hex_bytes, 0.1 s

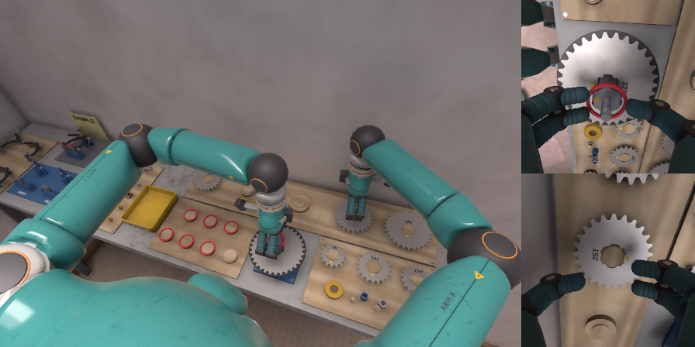R 179 699 487, -1 100 0, -19 0 -98, 45, tips 0 -31 129, 12 30 131, -12 31 130. L -29 641 361, 0 100 -2, 37 2 93, 35, tips 0 26 129, 12 -26 130, -12 -26 131. Base. Camera 749, -8 74 66, 99 10 0

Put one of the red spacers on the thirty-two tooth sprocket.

800800800800800800A46800800800800800800800800800800801810800800800D70800800800800800800800800800800800800
